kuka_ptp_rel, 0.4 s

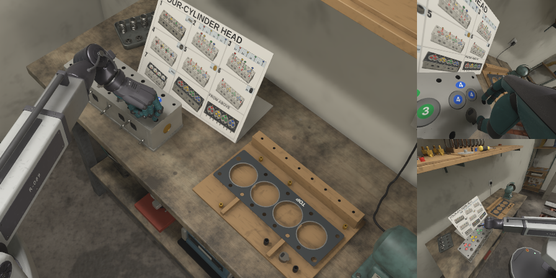R joints -44 86 102 -42 -87 83, 565 319 128, 0 -13 -99, 78 -62 8, 32, tips 13 24 121, 24 71 123, 6 72 123, -9 31 78, -18 32 71. Torso joints 708. Base. Camera 266 -555 1274, 29 51 -81, 87 -50 0

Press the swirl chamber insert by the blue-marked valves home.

PTP_REL {A1 -0.50, A2 -0.06, A3 11.7, A4 0.01, A5 -0.28, A6 0.41}
GRIP(32.4)
